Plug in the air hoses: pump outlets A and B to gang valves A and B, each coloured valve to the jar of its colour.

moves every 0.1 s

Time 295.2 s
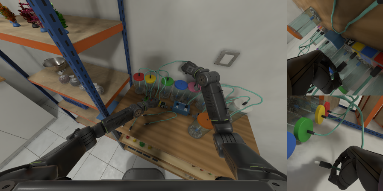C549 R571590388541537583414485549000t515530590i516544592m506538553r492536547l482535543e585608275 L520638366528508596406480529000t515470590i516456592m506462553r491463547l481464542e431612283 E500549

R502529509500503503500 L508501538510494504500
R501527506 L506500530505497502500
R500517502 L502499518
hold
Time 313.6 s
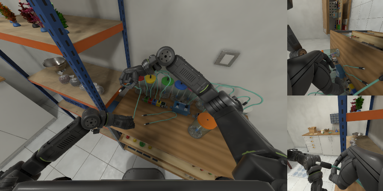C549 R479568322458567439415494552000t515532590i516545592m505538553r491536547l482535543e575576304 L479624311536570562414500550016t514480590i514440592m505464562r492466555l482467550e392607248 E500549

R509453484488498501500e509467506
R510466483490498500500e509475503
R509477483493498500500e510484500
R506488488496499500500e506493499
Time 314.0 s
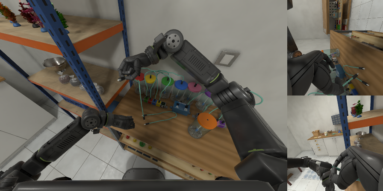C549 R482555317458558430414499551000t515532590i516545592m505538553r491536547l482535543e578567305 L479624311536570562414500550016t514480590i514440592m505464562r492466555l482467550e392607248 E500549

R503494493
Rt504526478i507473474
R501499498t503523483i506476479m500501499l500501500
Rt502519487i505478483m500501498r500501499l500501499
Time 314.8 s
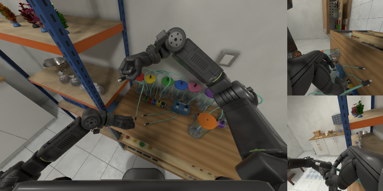C549 R482554315459557429414500551000t515531591i516544593m505538551r491537546l481536542e579566305 L479624311536570562414500550016t514480590i514440592m505464562r492466555l482467550e392607248 E500549

Rr500500501
hold
hold
Rl501499500
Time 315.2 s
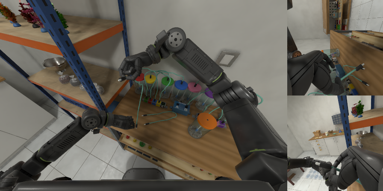C549 R482554315459557429414500551000t515530591i516544592m505538552r491537547l481536543e579567305 L479624311536570562414500550016t514480590i514440592m505464562r492466555l482467550e392607248 E500549

hold
hold
hold
hold
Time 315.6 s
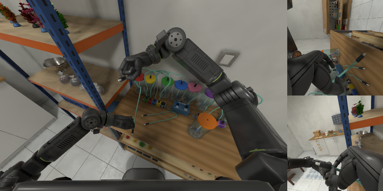C549 R482554315459557429414500551000t515530591i516544592m505538552r491537547l482535542e579567305 L479624311536570562414500550016t514480590i514440592m505464562r492466555l482467550e392607248 E500549

hold
hold
hold
hold
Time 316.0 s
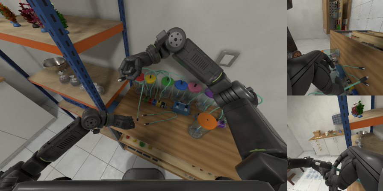C549 R482554315459557429414500551000t515530591i516544592m505538552r491537547l482535542e579567305 L479624311536570562414500550016t514480590i514440592m505464562r492466555l482467550e392607248 E500549

hold
hold
hold
hold
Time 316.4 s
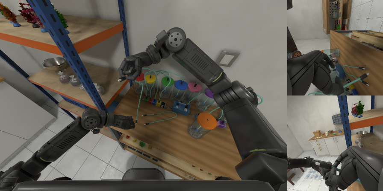C549 R482554315459557429414500551000t515530591i516544592m505538552r491537547l482535542e579567305 L479624311536570562414500550016t514480590i514440592m505464562r492466555l482467550e392607248 E500549

hold
hold
hold
hold
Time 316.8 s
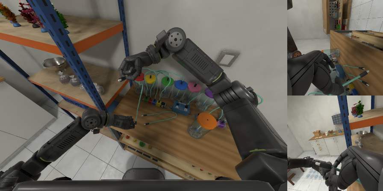C549 R482554315459557429414500551000t515530591i516544592m505538552r491537547l482535542e579567305 L479624311536570562414500550016t514480590i514440592m505464562r492466555l482467550e392607248 E500549

hold
hold
hold
hold
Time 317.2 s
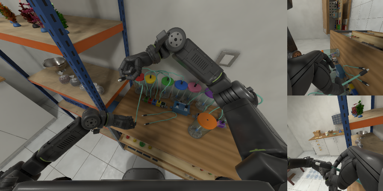C549 R482554315459557429414500551000t515530591i516544592m505538552r491537547l482535542e579567305 L479624311536570562414500550016t514480590i514440592m505464562r492466555l482467550e392607248 E500549

hold
hold
hold
hold
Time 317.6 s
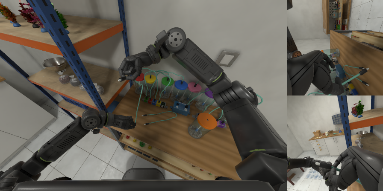C549 R482554315459557429414500551000t515530591i516544592m505538552r491537547l482535542e579567305 L479624311536570562414500550016t514480590i514440592m505464562r492466555l482467550e392607248 E500549

hold
hold
hold
hold
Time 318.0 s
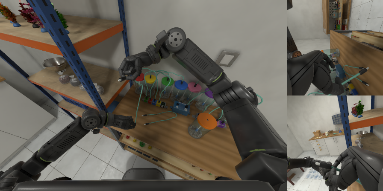C549 R482554315459557429414500551000t515530591i516544592m505538552r491537547l482535542e579567305 L479624311536570562414500550016t514480590i514440592m505464562r492466555l482467550e392607248 E500549

hold
hold
L501508502498500499500
L502518505496501498500
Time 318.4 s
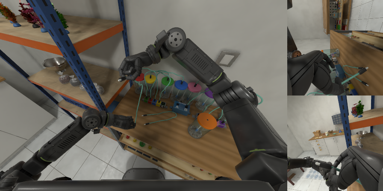C549 R482554315459557429414500551000t515530591i516544592m505538552r491537547l482535542e579567305 L479626312537570561414501550016t514480590i514440592m505464562r492466555l482467550e392607248 E500549

L504529509494501498500
L506535513493500498500
L507531514494500498500
L507523512495500499500
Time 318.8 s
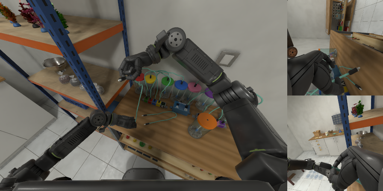C549 R482554315459557429414500551000t515530591i516544592m505538552r491537547l482535542e579566305 L481637316539574555414508551016t514480590i514440592m505464562r492466555l482467550e396610250 E500549

L505512507
hold
hold
hold
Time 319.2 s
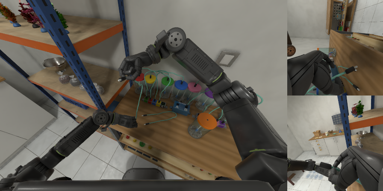C549 R482554315459557429414500551000t515530591i516544592m505538552r491537547l482535542e579566305 L482639318539575554414508551016t514480590i514440592m505464562r492466555l482467550e398612252 E500549

L503512502501500498500i500503499
L507522506502499497500t501498500i501506499
L509523509502499497500i501505500
L509516510t500497500i500505500
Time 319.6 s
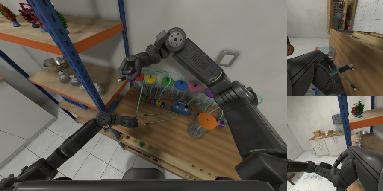C549 R482554315459557429414500551000t515530591i516544592m505538552r491537547l482535542e579566305 L484644320541573555414510550012t514479590i515445591m505464562r492466555l482467550e401614251 E500549

L507507508t500497500i500505500
L504502504500500500500t500497500i500505500
Lt500497500i500505500
Lt500497500i501505500
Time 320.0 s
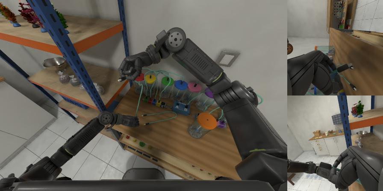C549 R482554315459557429414500551000t515530591i516544592m505538552r491537547l482535542e579566304 L485646322541573555414510550005t514475590i515451592m505464562r492466555l482467550e403615253 E500549

Lt500496500i501505500
L500500499i501505500
Lt500497500i500505499
Lt500496500i500505499
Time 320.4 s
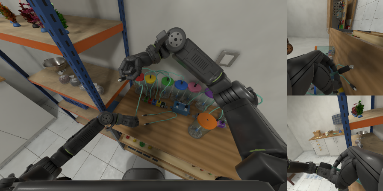C549 R482554315459557429414500551000t515530591i516544592m505538552r491537547l482535542e579566305 L485647322541573555414510550000t515472591i516456592m505464562r492466555l482467550e403615253 E500549

Lt500495499i501505498
Lt500494500i501505498
Lt500494497i501506496
Lt502484491i503515489m500500498r500500498l500500498
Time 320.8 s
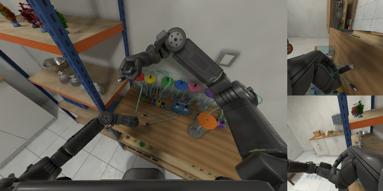C549 R482554315459557429414500551000t515530591i516544592m505538552r491537547l482535542e579566305 L485647322541573555414510550000t515471592i516456593m505464562r492466555l482467550e403615253 E500549

Lt504477483i506522480m500500497l501500498
Lt504475481i506523478r500500497
Lt504476482i506523479m500500497l501499498
Lr500500498
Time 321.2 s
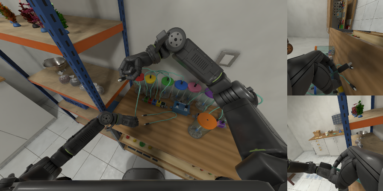C549 R482554315459557429414500551000t515530591i516544592m505538552r491537547l482535542e579566305 L485647322541573555414510550000t515470590i516456592m505464558r492466552l483467547e403615253 E500549

Lm500500497r500500498l500500498
R505502498502500498500 L499495501r500500498l500500498
R512505497506501496500 L496490503501499500500m500500497r500500498e499500501
R521512499510502492500 L497487505503498501500r500500498l500500498
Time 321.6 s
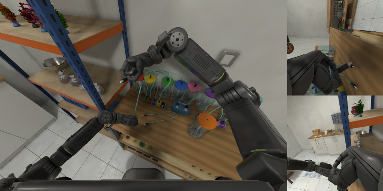C549 R484555315460560431414501551000t515530591i516544592m505538552r491537547l482535542e580566304 L485645322541572555414510550000t515470590i516456592m505464556r492466550l482466545e403615253 E500549

R528520502514503489500e526487490 L501487507504498501500m500500498r500499498l500499498
R533528505516504487500e532484486 L507489508505498501500m500499498
R536533508518504487500t502517490i504483487e531489484 L512492508505497501500r500499499
R538536510518504486500t502520487i505481484e531493482 L516495507505497501500m500499499r500499499
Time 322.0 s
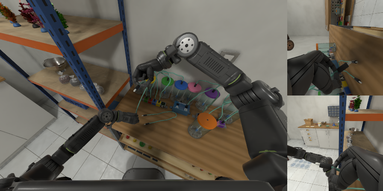C549 R496565317467578446417503555000t515530591i516544592m505538552r491537547l482535542e590562300 L487641326538570561412506548000t515470590i516456592m505463553r492465548l482465543e404615254 E500549

R539538511518504486500t503522485i506479481 L518497507505496501500l500499500
R539538512518504486500t503524482i506477478 L519498508506496501500
R540539512518504486500t504526479i507475475 L519498508506496501500r499499499
R540539512518504485500t505528476i508474472 L519499507506497501500
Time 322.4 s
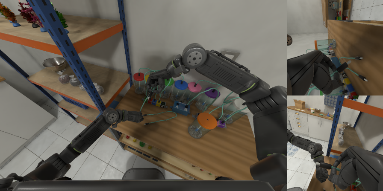C549 R510579323479592466421504561000t515531590i516544592m505538552r491537547l482535542e600562292 L493640329534566567410502544000t515470590i516456592m505462553r491464547l482465543e409618256 E500549

R541538512518504485500 L519499507506497501500
R540537513518504485500 L519499507505496501500
R540535513518504486500t505527477 L520498507505496501500
R539534513518505486500 L520498507506496500500
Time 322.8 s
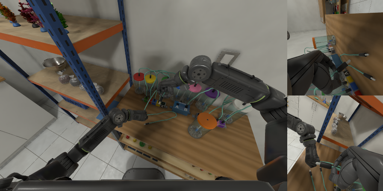C549 R522591327492598484424505565000t515532590i516545592m505539552r491537547l482535542e608563284 L499640332531563571409499541000t515470590i516456592m505462553r491464547l482465543e415620258 E500549

R539533513518505486500 L520497508506496500500
R538532514518505485500 L520497508506495500500
R537531515518505485500 L519497508506495501500
R536531516518505485500 L519496509506495501500
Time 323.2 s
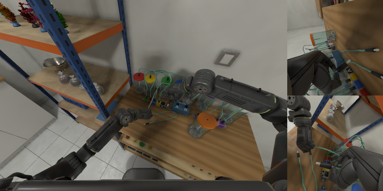C549 R538604334511599507429503571000t515532590i516545592m505539552r491537547l482535542e613565277 L506639335526557578406496535000t515470590i516456592m505462553r491464547l482465543e422623258 E500549

R534530517518505485500 L519495509506495500500
R533529518518505485500 L520495509506495500500e528506500
R531528520518505486500 L521495509506495500500e526504501
R529527521518505486500 L522495510506495500500e522502506
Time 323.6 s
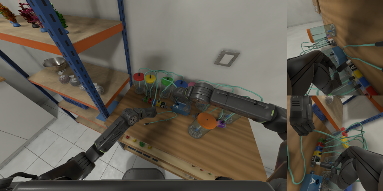C549 R550614341529592526434499575000t515532590i516545592m505539552r491537547l482535542e615568272 L513638339522552583405493529000t515470590i516456592m505462553r491464547l482465543e431625259 E500549

R527527522518505486500 L522494510507495500500e518499510
R525527524518505485500 L522495510507494500500e517498511
R522527525518505485500 L522496510506494500500e520499509
R519526526518505485500 L522497509506495499500e524501504
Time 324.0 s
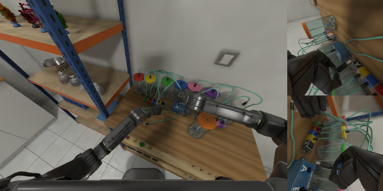C549 R560623350546579542438495578000t515532590i516545592m505539552r491537547l482535542e614574271 L521636343516545588403491522000t515470590i516456592m505462553r491464547l482465543e437625262 E500549

R517526526518506485500 L522500509506495499500
R513523524517505486500 L519503508506495500500
R510520521515505488500 L515505506505496500500
R507516516512504490500 L510507503503497500500
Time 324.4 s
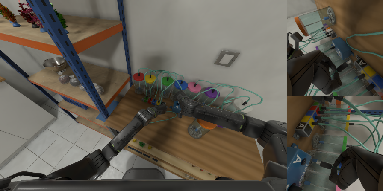C549 R565631359560561552441490580000t515532590i516545592m505539552r491537547l482535542e610581273 L528637346511540591402490516000t515470590i516456592m505462553r491464547l482465543e446625261 E500549

R505513511510503492500 L506509501
R502508506507502494500 L503508500
Rt504524481i507475477r500500499
Rt503520486i506478482m500500499r500501498l500501499
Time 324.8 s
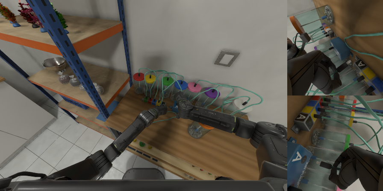C549 R567633361565554554442488581000t515532590i516545592m505539552r491536547l482535542e607586274 L529640347510539591402490515000t515470590i516456592m505462553r491464547l482465543e449625260 E500549

Rt502516490i504481487
Rt502514491i504483488r500500499
Rl500500501
Rm500500501r500500501
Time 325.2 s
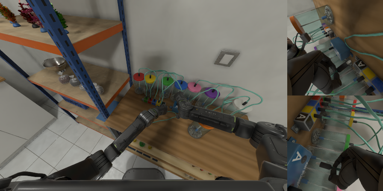C549 R567633361565553554442488581000t515531591i516544593m505538551r492537545l481536542e607586274 L529640347510539591402490515000t515470590i516456592m505462553r491464547l482465543e449625260 E500549

hold
R498499499r500500501 L498499499
R497499499 L497499499
hold
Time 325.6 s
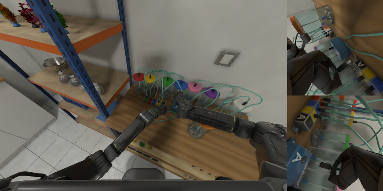C549 R566633362565553554442488581000t515530591i516544593m505538552r492537546l481536543e607586274 L529640347510539591402490515000t515470590i516456592m505462553r491464547l482465543e448625260 E500549

hold
hold
hold
Re499507495
Re496519488
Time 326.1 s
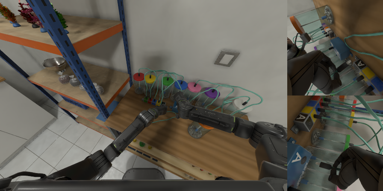C549 R566633362565553554442488581000t515530591i516544593m505538552r492537547l481536543e606587274 L529640347510539591402490515000t515470590i516456592m505462553r491464547l482465543e448625260 E500549

Re493529481 L499499499
Rt502518488i504482485e490534478
Rt502521486i505479482e487536476
Rt503523483i506478479e483537476
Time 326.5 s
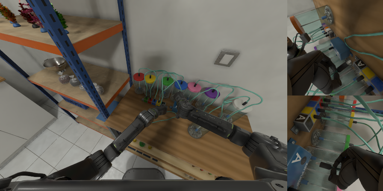C549 R566633362564554554442488581000t515531591i516544593m505538552r492537547l481536543e603597267 L529640347510539591402490515000t515470590i516456592m505462553r491464547l482465543e448625260 E500549

Rt504525481i507476477e478538475
Rt504527478i507474474e473538475
R500499499t505528476i508474472e468538475
Re464537477
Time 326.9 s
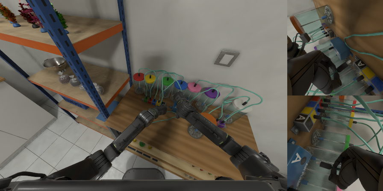C549 R566633362564554554442488581000t515531591i516544593m505538552r492537547l481536543e595610259 L529640347510539591402490515000t515470590i516456592m505462553r491464547l482465543e448625260 E500549

Re470528482
R500499498
Rt505527477
Rt504525479i507474475
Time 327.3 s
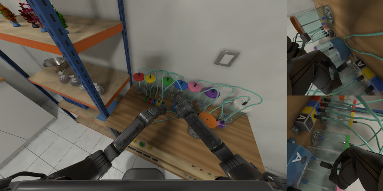C549 R566633362565554554442488581000t515532590i516545592m505539552r492537547l481536543e588617254 L529640347510539591402490515000t515470590i516456592m505462553r491464547l482465543e448625261 E500549

Rt503522484i506476480m500500499r500500499l500500499
Rt502518488i505479484
Rt502514491i504483488
hold
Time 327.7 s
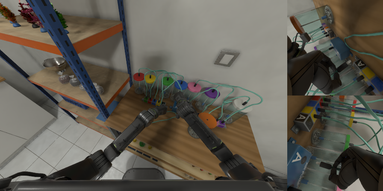C549 R566633361565553554442488581000t515531591i516545593m505539551r492537546l481536542e588617254 L529640347510539591402490515000t515470590i516456592m505462553r491464547l482465543e448625261 E500549

Rm500500501l501500501
Rr500500501
hold
R499502500501502499500
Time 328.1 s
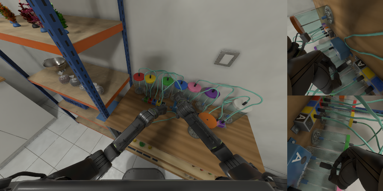C549 R566633361565553554442488581000t515531591i516544593m505538552r492536546l482536542e588617254 L529640347510539591402490515000t515470590i516456592m505462553r491464547l482465543e448625261 E500549

R499506500501504498500
R499512500502507497500
R500516501502508496500
R499517500501507497500
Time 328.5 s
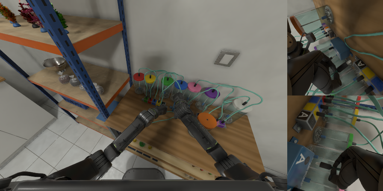C549 R567637362570551551447488584000t515531591i516544593m505538552r492536547l482536543e583619254 L529640347510539591402490515000t515470590i516456592m505462553r491464547l482465543e448625261 E500549

R499515499501504498500
hold
hold
R499500499
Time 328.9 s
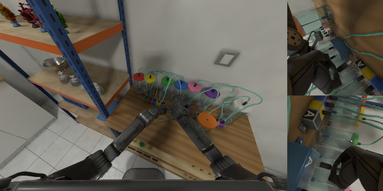C549 R567641362572549549450488586000t515531591i516544593m505538552r492536547l482536543e580621254 L529640347510539591402490515000t515470590i516456592m505462553r491464547l482465543e448625261 E500549

hold
hold
hold
R500500500
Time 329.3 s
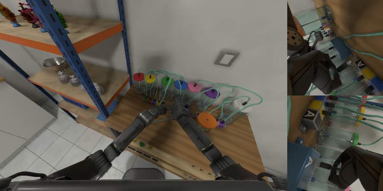C549 R567641362572549549450488586000t515531591i516544593m505538552r492536547l482536543e580621254 L529640347510539591402490515000t515470590i516456592m505462553r491464547l482465543e448625261 E500549

R500501500
R499503500
R499505499
R499506499
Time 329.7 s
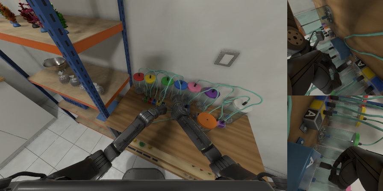C549 R567642362572549549450488586000t515531591i516544593m505538552r492536547l482536543e580621254 L529640347510539591402490515000t515470590i516456592m505462553r491464547l482465543e448625261 E500549

R499506499
hold
Rt502518489i504481486l500499500
Rt502521486i505479482
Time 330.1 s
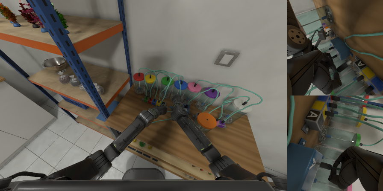C549 R567643363572549549450488586000t515531591i516544592m505538552r492536547l482536543e579621254 L529640347510539591402490515000t515470590i516456592m505462553r491464547l482465543e449625261 E500549

Rt503523484i506477480
R500502499t504525481i507476477
Rt504527478i507474474
R501509499t505528476i508473472
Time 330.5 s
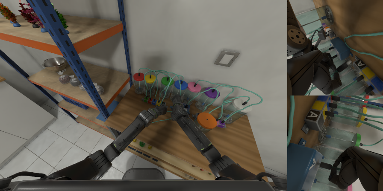C549 R567643363572549549450488586000t515531590i516545592m505538552r492536547l481535543e579621254 L529640347510539591402490515000t515470590i516456592m505462553r491464547l482465543e449625261 E500549

R503521500
R504527500t505527477
hold
R501513500i508471474
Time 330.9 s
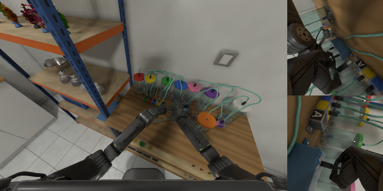C549 R568646364572548549450487586000t515534589i515547591m505539552r492537547l481535543e579622256 L529640348510539592402490515000t515470590i516456592m505462553r491464547l482465543e449626263 E500549

R499501501t505524479
R498496501i508470474
R498495501
hold
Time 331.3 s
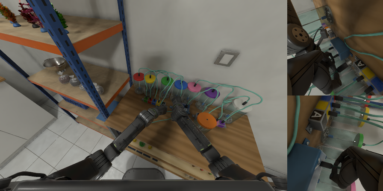C549 R567646363572549549450488586000t515534589i515548591m505539552r492537547l481535543e578622254 L529640347510539591402490515000t515470590i516456592m505462553r491464547l482465543e448625261 E500549

hold
hold
hold
hold
